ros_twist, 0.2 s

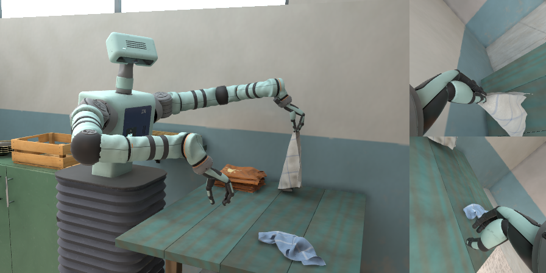R 526 -195 936, 0 0 -100, 88 48 0, 23, tips 13 22 104, 18 57 106, 4 57 105. L 651 380 1099, 1 0 -100, -94 -34 -1, 0, tips 13 -35 106, 19 -41 105, 4 -41 107. Base. Camera 926 -1256 1324, -39 91 -16, 92 40 3

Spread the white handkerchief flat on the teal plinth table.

right_twist: {linear: {x: 0.000, y: 0.000, z: 0.000}, angular: {x: 0.00, y: 0.00, z: 0.00}}
right_gripper: {position: 0.023}
right_thumb: {thumb_x: 0.000, thumb_y: 0.000, thumb_z: 0.000}
right_index: {index_x: 0.000, index_y: 0.000, index_z: 0.000}
right_middle: {middle_x: 0.000, middle_y: 0.000, middle_z: 0.000}
left_twist: {linear: {x: -0.021, y: -0.092, z: 0.138}, angular: {x: 0.00, y: -0.01, z: -0.20}}
left_gripper: {position: 0.001}
left_thumb: {thumb_x: 0.000, thumb_y: 0.000, thumb_z: 0.000}
left_index: {index_x: 0.000, index_y: 0.000, index_z: 0.000}
left_middle: {middle_x: 0.000, middle_y: 0.000, middle_z: 0.000}
cmd_vel: {linear: {x: 0.000, y: 0.000}, angular: {z: 0.00}}
